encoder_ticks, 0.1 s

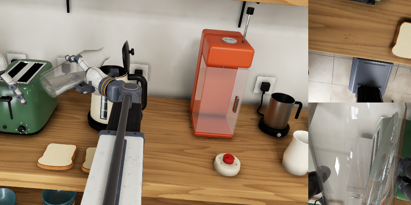R joints -2 87 128 92 -51 72, 745 43 253, 60 80 -1, 19 -15 -97, 71, tips 0 -46 145, 12 42 147, -12 43 147. L joints 6 107 161 0 -107 90, 603 231 207, 0 0 -100, 11 -99 0, 126, tips 0 75 145, 12 -74 147, -12 -74 147. Torso joints 686. Camera -125 -208 651, 87 -2 -49, 3 -100 8
2027,3036,128,3097,1462,2871,71,0,-46,145,12,42,147,-12,43,147,2120,3263,161,2047,832,3071,126,0,75,145,12,-74,147,-12,-74,147,686

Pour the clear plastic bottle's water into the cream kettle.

2027,3041,127,3092,1463,2904,56,0,-10,137,12,10,140,-12,11,140,2120,3263,160,2047,832,3071,126,0,75,145,12,-74,147,-12,-74,147,686
